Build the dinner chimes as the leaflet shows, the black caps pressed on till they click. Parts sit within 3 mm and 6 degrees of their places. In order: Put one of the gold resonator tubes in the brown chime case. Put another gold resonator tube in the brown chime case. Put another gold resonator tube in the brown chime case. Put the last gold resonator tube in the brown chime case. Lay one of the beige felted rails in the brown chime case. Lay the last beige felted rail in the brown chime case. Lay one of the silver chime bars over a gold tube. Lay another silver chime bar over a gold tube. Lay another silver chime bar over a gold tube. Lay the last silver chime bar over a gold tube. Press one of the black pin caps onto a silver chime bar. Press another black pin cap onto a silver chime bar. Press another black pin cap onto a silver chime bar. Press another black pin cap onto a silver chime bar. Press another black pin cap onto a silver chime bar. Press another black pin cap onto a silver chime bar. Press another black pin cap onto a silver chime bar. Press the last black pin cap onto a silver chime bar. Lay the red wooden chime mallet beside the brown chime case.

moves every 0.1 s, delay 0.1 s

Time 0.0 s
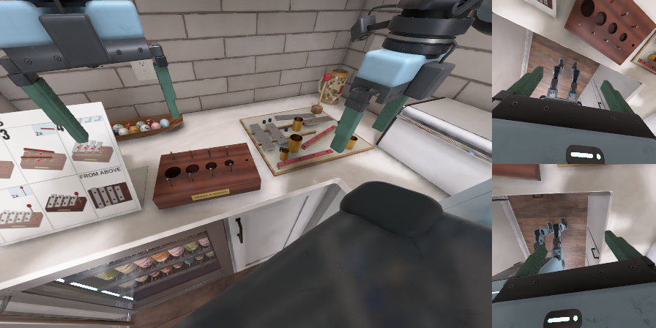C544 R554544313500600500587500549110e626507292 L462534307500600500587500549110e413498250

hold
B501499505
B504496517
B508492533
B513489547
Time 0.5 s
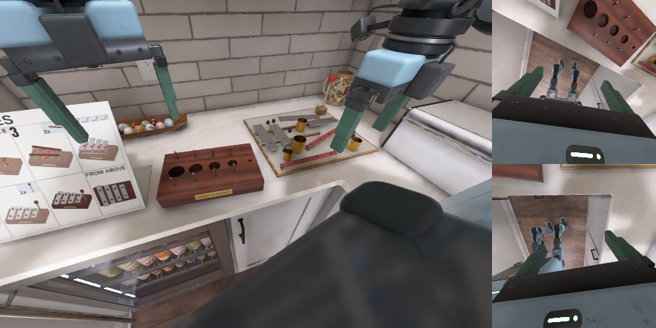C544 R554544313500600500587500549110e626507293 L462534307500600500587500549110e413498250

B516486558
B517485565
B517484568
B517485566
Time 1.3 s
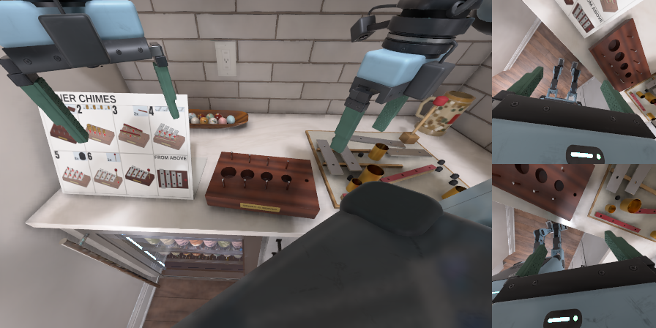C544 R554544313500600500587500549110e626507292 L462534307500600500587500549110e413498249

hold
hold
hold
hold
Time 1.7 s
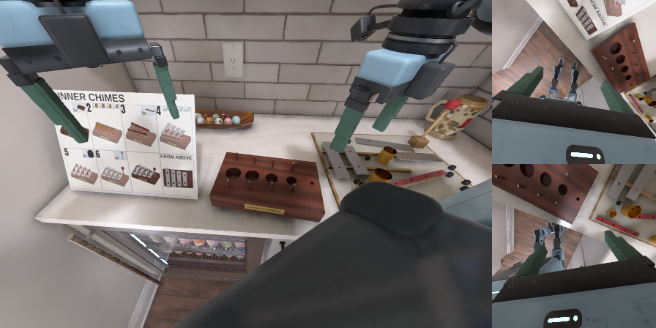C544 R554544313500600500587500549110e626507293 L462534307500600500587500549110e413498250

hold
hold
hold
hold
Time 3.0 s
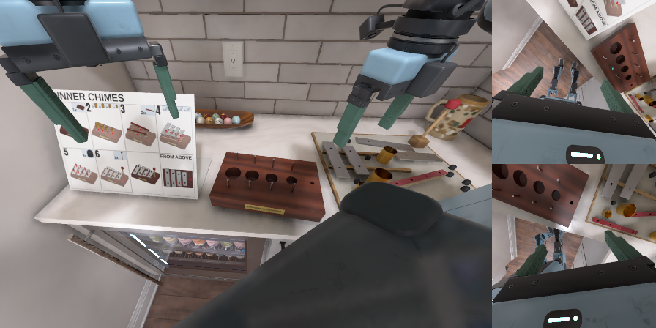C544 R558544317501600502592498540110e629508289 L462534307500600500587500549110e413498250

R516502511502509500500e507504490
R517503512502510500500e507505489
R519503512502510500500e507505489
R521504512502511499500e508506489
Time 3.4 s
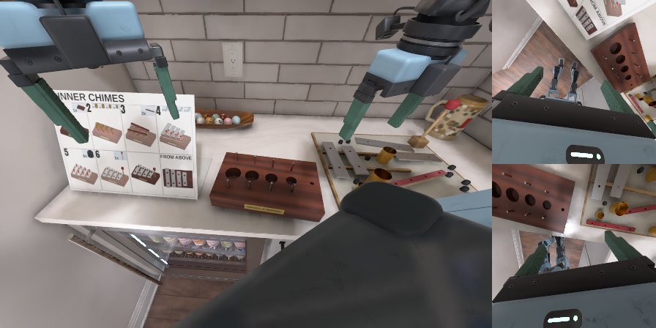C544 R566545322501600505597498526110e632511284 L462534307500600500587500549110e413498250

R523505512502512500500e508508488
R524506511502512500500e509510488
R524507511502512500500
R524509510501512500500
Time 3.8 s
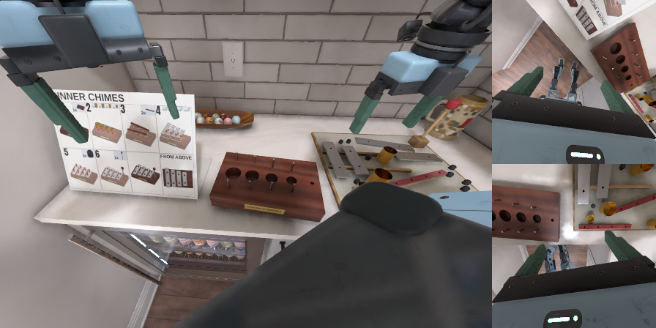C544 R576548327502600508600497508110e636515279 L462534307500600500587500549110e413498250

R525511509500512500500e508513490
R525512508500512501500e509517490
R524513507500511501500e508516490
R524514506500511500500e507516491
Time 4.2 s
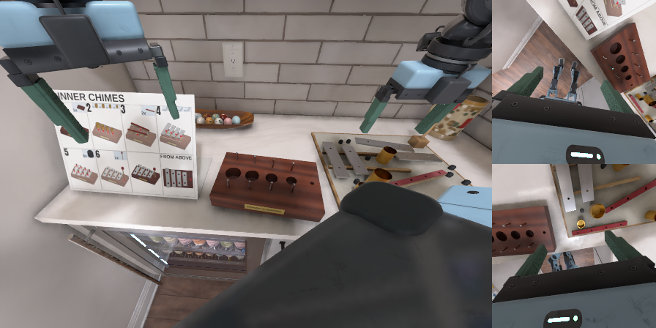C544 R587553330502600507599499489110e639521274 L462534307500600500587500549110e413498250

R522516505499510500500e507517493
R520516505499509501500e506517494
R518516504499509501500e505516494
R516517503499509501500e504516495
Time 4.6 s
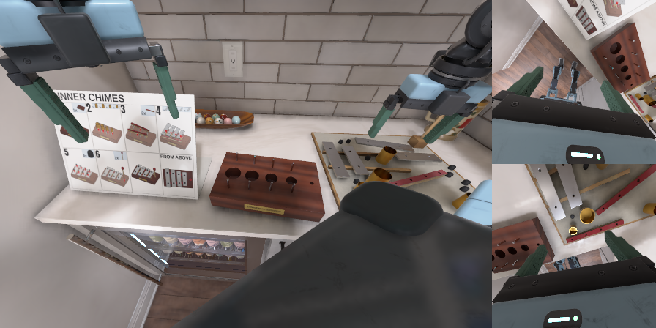C544 R597560332502600506597500475110e642529271 L462534307500600500587500549110e413498250

R514517503498508501500e504516496
R513516502498506500500e503515498
R511516502498505500500e503514497
R509514501499505501500e501511498
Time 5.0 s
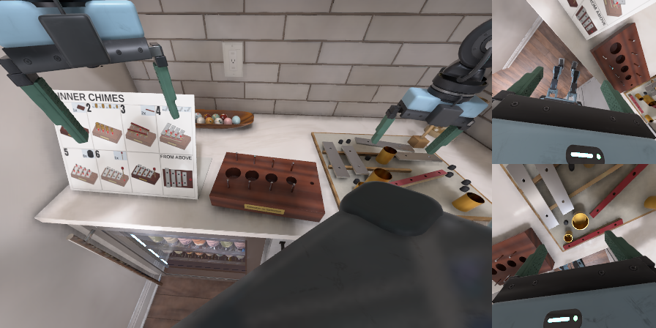C544 R603568333501600503593500464110e643536269 L462534307500600500587500549110e413498250

R507513501499505500500e501511499
R506511501499504500500e501511500
R504510501499502500500e501507499
R503508501499502500500e501506499
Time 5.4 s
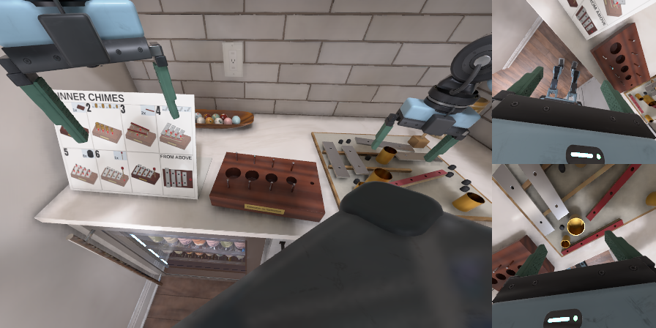C544 R606573334500600501591500458110e644540269 L462534307500600500587500549110e413498250

R502505500e500505501
R501502500
R501501500
hold
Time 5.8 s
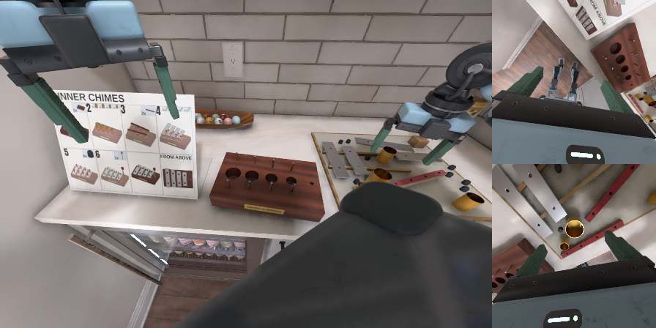C544 R607576334500600500590500457110e644541269 L462534307500600500587500549110e413498250

hold
R499511500499501501460
R499521500499501501460e501492493
R500523500500500500460
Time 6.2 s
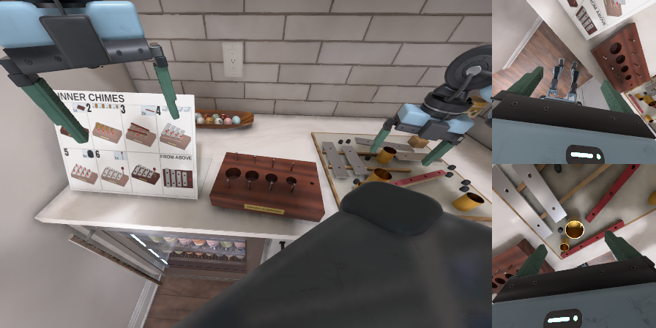C544 R607579334500600499590500456096e644540268 L462534307500600500587500549110e413498250

R500519499500500500473
R500511500
R500503500
hold
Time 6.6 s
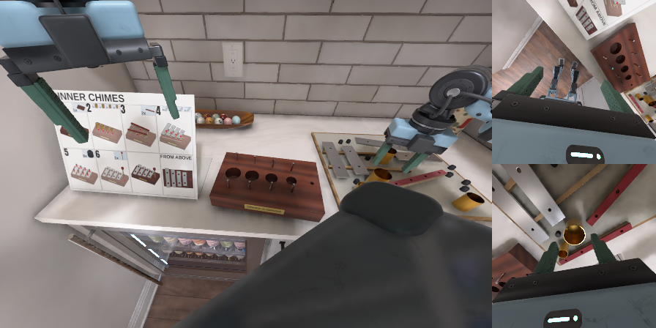C544 R607586334500600499590500456062e644539266 L462534307500600500587500549110e413498250

hold
hold
R500508500
R500516499500500499500
R500518499
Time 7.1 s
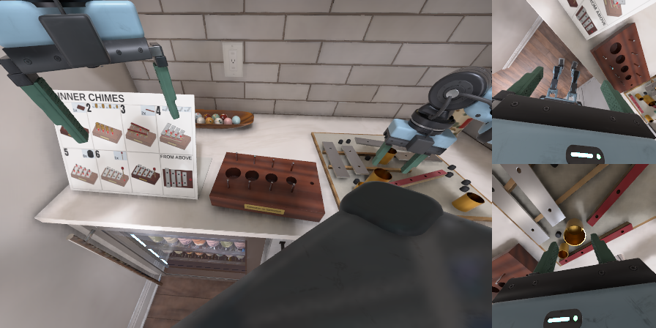C544 R607588333500600499590500456062e644539266 L462534307500600500587500549110e413498250

R500516500
R500513500
R500511500
R500507500
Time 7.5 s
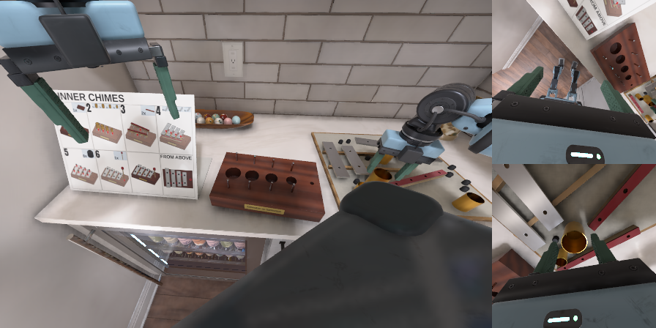C544 R607595333501600499590499456062e644538266 L462534307500600500587500549110e413498250

R500502500
hold
hold
R500500500501500500482
hold
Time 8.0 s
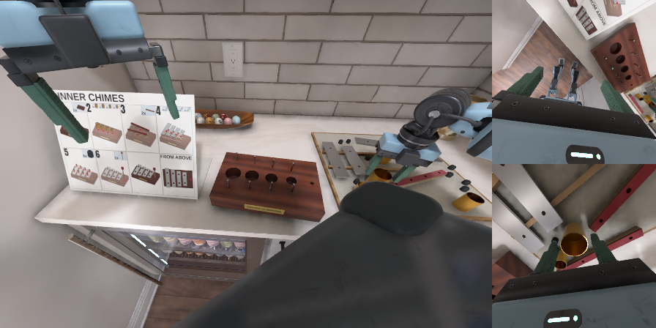C544 R607596333501600500590499456057e644538266 L462534307500600500587500549110e413498250

hold
hold
R500498500
R500486500500500500495
R499472500e500501501
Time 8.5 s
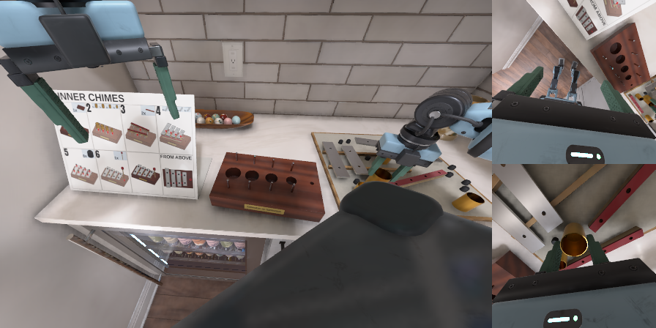C544 R607595333501600500590500456047e644538265 L462534307500600500587500549110e413498250

R494458500e499502507
R486452500e497501516
R467465501e493502531
R448482502e489504543
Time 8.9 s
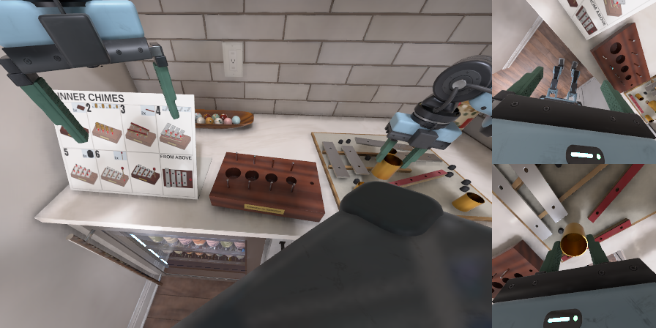C544 R602577333500600501590500456047e643539272 L462534307500600500587500549110e413498250

R439493503e484504550
R437496503499500500500e479506554
R438496502
R438496502
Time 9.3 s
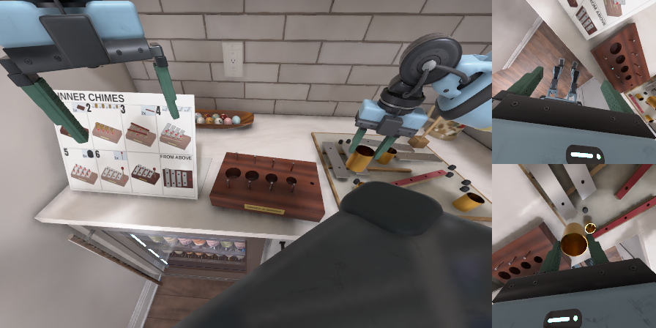C544 R575573335501600500590499456047e634541296 L462534307500600500587500549110e413498250

R438496502
R438496502
R438496503e450503546
R438496503500499501500e448496539
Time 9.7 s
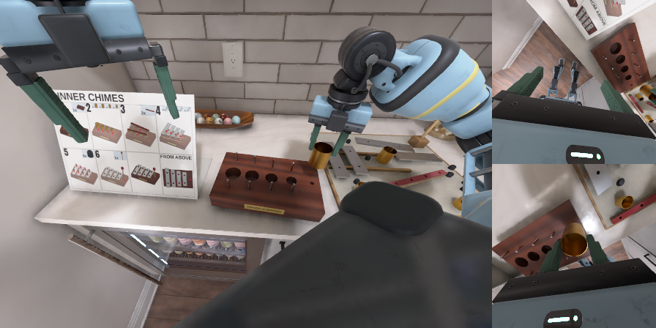C544 R548571337501600500590499456047e613544320 L462534307500600500587500549110e413498250

R438496502e448486532
R438496502500500501500e450477525
R438495503e449476520
R441495503e448478515
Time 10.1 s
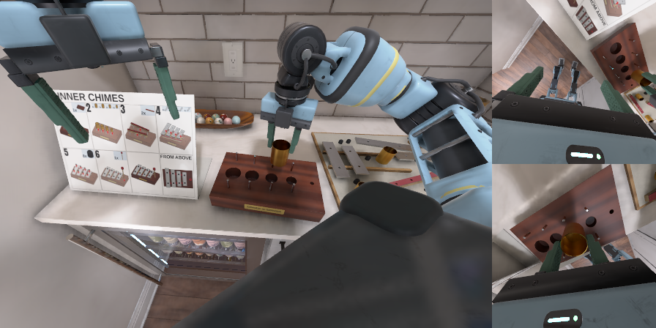C544 R520570338501600499590499456047e590536333 L462534307500600500587500549110e413498250

R450498502e456486510
R461499501
R472504501
R479511502
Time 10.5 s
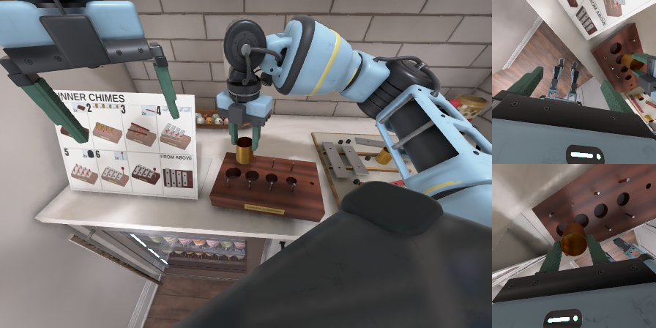C544 R499569339500600500590499456047e573533336 L462534307500600500587500549110e413498250

R486516501
R493520501
R497521500
R500518500
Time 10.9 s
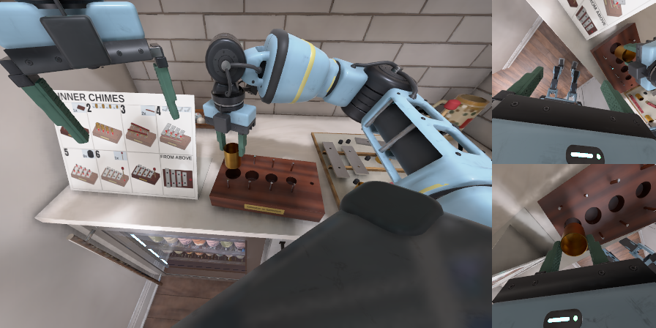C544 R494577340500600500590500456047e570537337 L462534307500600500587500549110e413498250

R500510500
hold
hold
hold
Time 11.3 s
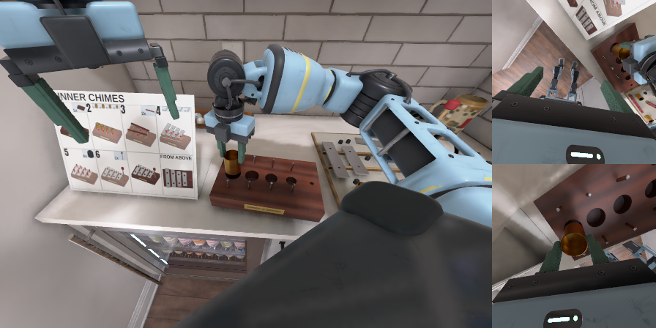C544 R494581340500600500590500456047e570538337 L462534307500600500587500549110e413498250

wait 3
R500503501
R500507501
R500509501
R499508501
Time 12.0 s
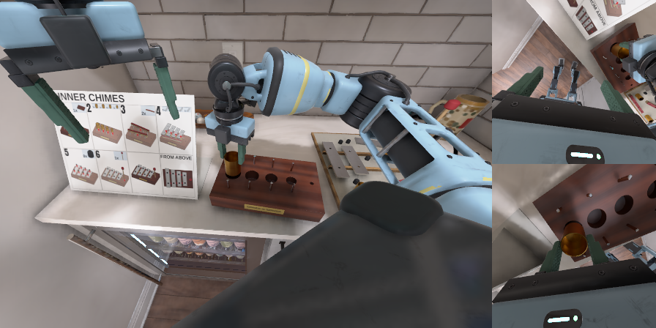C544 R494583340500600500590500456047e570539337 L462534307500600500587500549110e413498250

R499507500
R499507500
R500509500
R501511500
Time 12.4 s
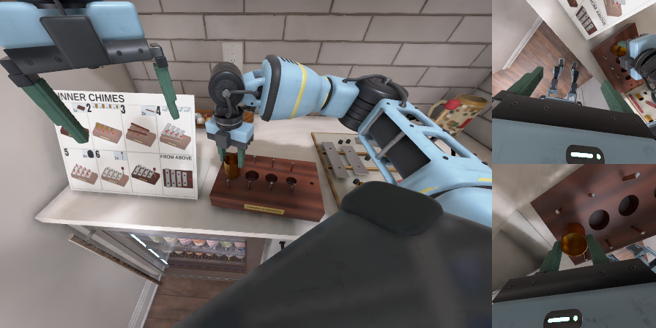C544 R494587341500600500590500456047e570541338 L462534307500600500587500549110e413498250

R500515500
R500518500
R500517500e501504500
R500514500
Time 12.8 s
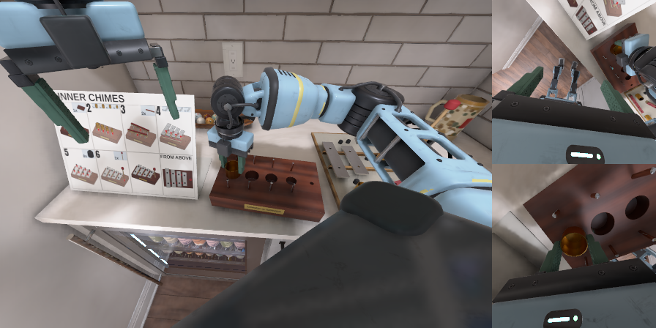C544 R494595340500600500590500456047e571544338 L462534307500600500587500549110e413498250

R500507500
hold
hold
R500500500500500500510
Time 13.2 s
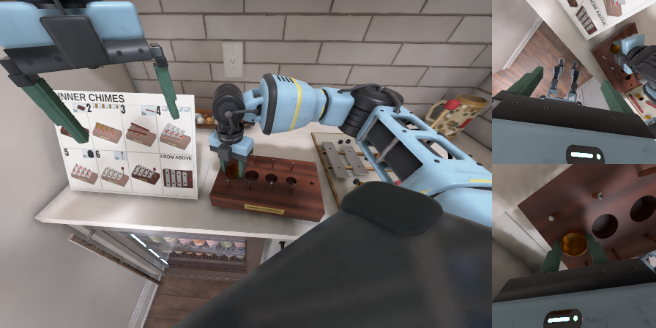C544 R494596341500600500590500456047e571544338 L462534307500600500587500549110e413498250

R500500500500500500509
hold
hold
R500493500
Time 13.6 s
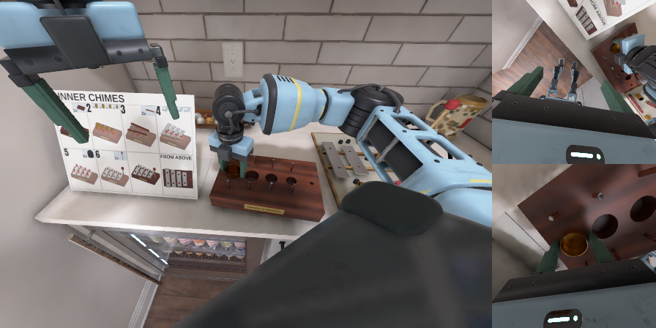C544 R494596340500600500590500456057e571544338 L462534307500600500587500549110e413498250

R500479500
R509468502
R525464504
R542473507
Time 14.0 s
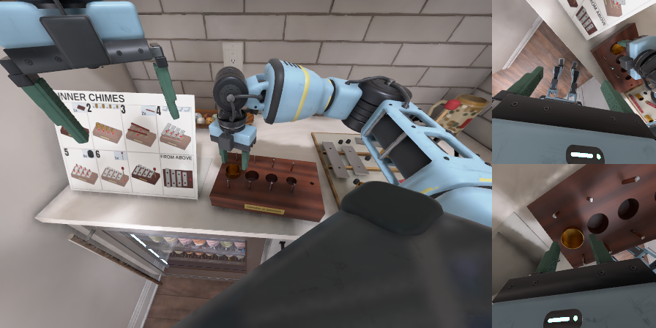C544 R499584341500600500590500456056e576539337 L462534307500600500587500549110e413498250

R555488509
R562499511
R563502511e556503478
R563502511e555502473
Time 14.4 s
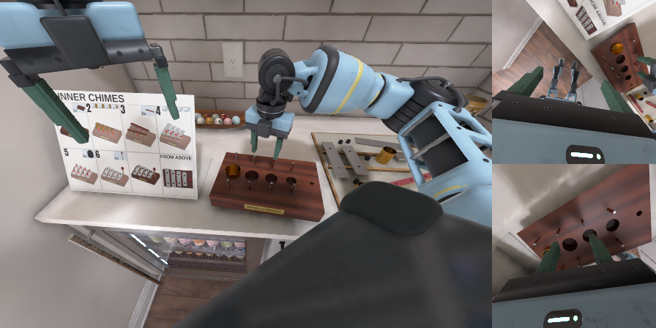C544 R525581345500600500590500456056e599540329 L462534307500600500587500549110e413498250

R563502511
R563501511
R563502511
R562502511
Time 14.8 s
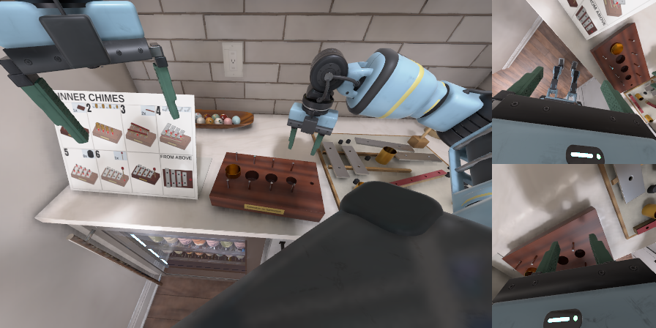C544 R553582350499600500590500456056e620542314 L462534307500600500587500549110e413498250

R562502511
R563501511501501499500
R563502511
R563502512
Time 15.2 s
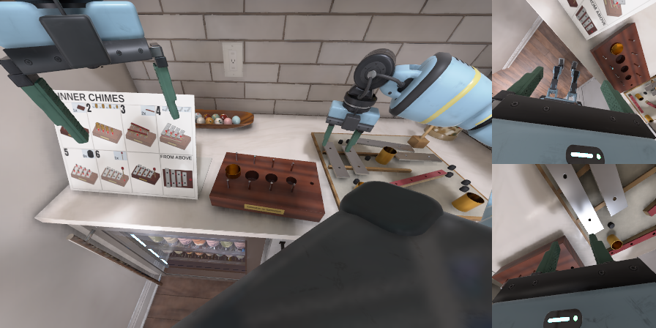C544 R582583354500600500590500456056e633543298 L462534307500600500587500549110e413498250

R563501512e516504475
R562501512e511505479
R562501512e508503484
R562502511e506501487
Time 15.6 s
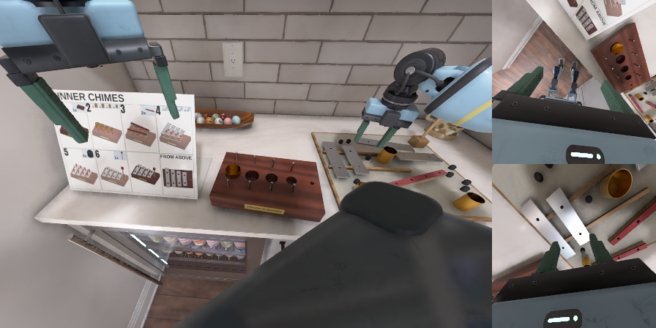C544 R610583358500600500590500456056e638544288 L462534307500600500587500549110e413498250

R560502511e504502491
R549505509
R530511506
R514512503
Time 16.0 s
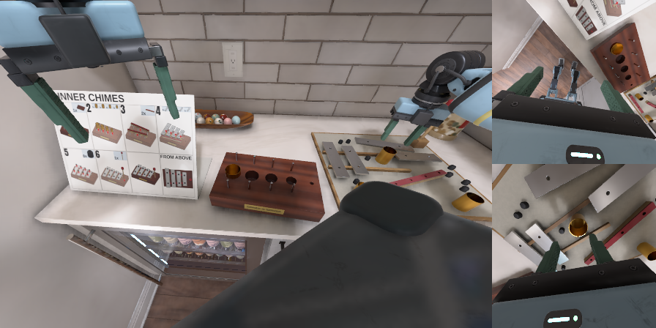C544 R631586361500600499590500456056e639545286 L462534307500600500587500549110e413498250

hold
R500501501
hold
hold
hold
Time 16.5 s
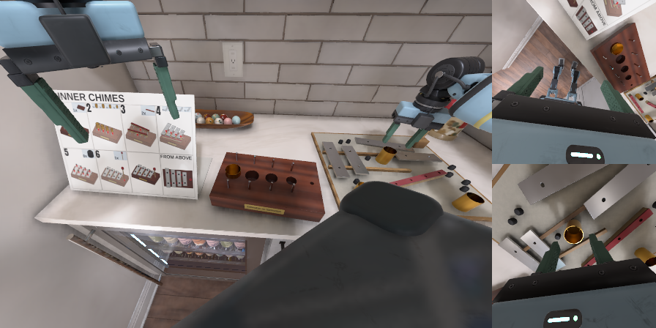C544 R632587361500600500590499456056e639545286 L462534307500600500587500549110e413498250

R500507501
R500515502
R501518501
R501516501500500499500
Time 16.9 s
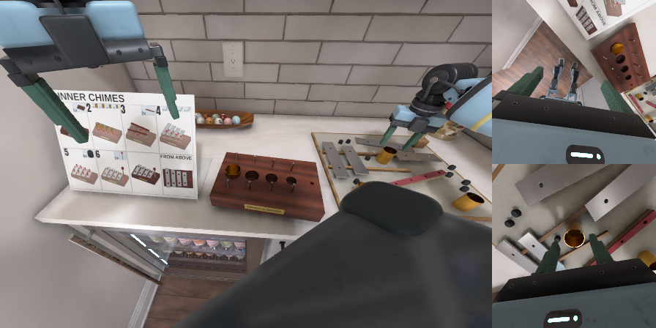C544 R632593362501600500590499456056e639545286 L462534307500600500587500549110e413498250

R500513500
R499511500
R500506500
hold
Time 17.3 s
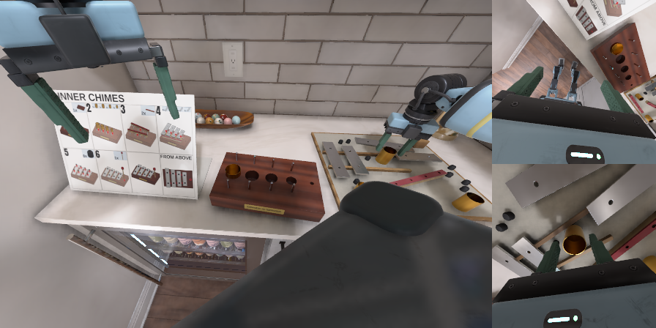C544 R632597362502600500590498456056e639545285 L462534307500600500587500549110e413498250

hold
hold
R500500500500500500481
hold
hold
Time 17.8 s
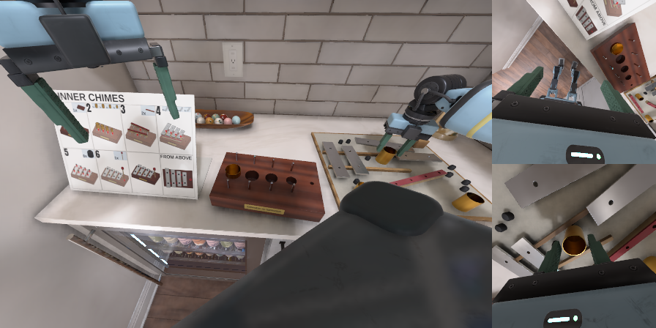C544 R632597362502600500590498456040e639545285 L462534307500600500587500549110e413498250

hold
R500493500
R500481500500500500496
R500465500
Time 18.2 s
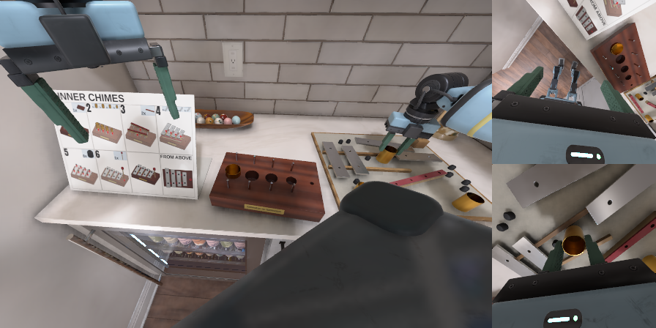C544 R632593362501600500590499456040e639545285 L462534307500600500587500549110e413498250

R500450500
R490449497
R473458493499501500500e495500512
R458473490499503500500e495501511
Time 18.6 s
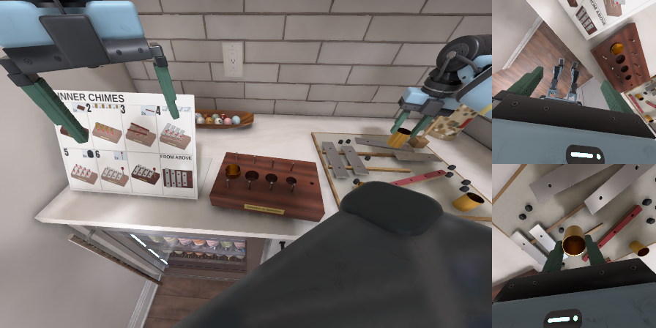C544 R627573361501600500589499455040e638544289 L462534307500600500587500549110e413498250

R446488489500506500500e496499508
R440498487500508500500e496499508
R439501486500508501500e494499512
R439501486500508501500
